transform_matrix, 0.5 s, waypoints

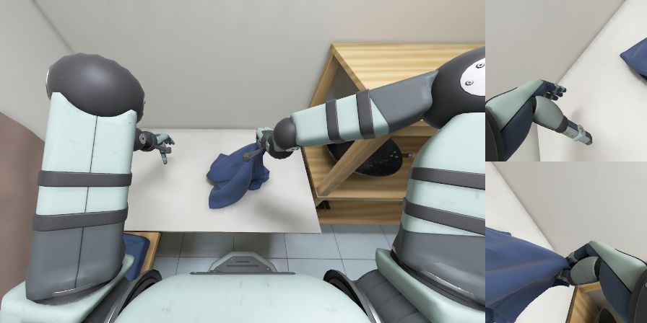R 522 -64 204, 21 1 -98, 97 15 21, 0, tips 12 31 105, 18 44 106, 3 43 107, -10 38 103. L 536 299 151, -1 0 -100, -100 0 1, 81, tips 13 10 103, 18 -89 104, 3 -89 105, -11 -90 102. Base. Head 0 54. Camera 128 0 660, 58 0 -82, 0 -100 0
right matrix: -0.148 0.967 0.210 0.522 0.989 0.148 0.015 -0.064 -0.017 0.209 -0.978 0.204; gripper: 0.000; thumb: 0.012 0.031 0.105; index: 0.018 0.044 0.106; middle: 0.003 0.043 0.107; ring: -0.010 0.038 0.103
left matrix: 0.000 -1.000 -0.007 0.536 -1.000 0.000 -0.003 0.299 0.003 0.007 -1.000 0.151; gripper: 0.081; thumb: 0.013 0.010 0.103; index: 0.018 -0.089 0.104; middle: 0.003 -0.089 0.105; ring: -0.011 -0.090 0.102
base: 0.000 0.000 0.000
head: 0.001 0.951

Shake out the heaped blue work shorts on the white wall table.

right matrix: -0.145 0.901 0.410 0.525 0.989 0.138 0.046 -0.051 -0.016 0.412 -0.911 0.293; thumb: 0.020 0.074 0.075; index: 0.014 0.016 0.089; middle: 0.005 0.026 0.097; ring: -0.010 0.039 0.102
left matrix: 0.000 -1.000 -0.007 0.536 -1.000 0.000 -0.002 0.299 0.002 0.007 -1.000 0.151
